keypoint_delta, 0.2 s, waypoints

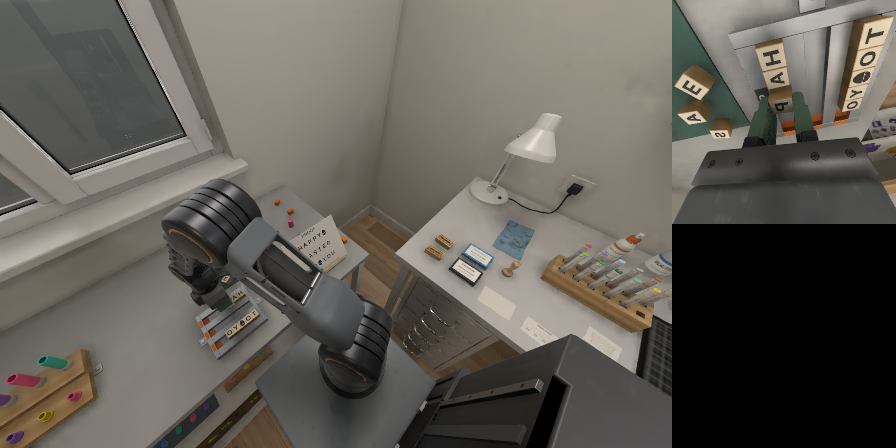R -351 693 288, 8 99 -9, 68 -12 -72, 23. Base. Camera 742, 0 75 66, 100 0 0

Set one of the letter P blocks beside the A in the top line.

R502505501501499497495501503 B500500500
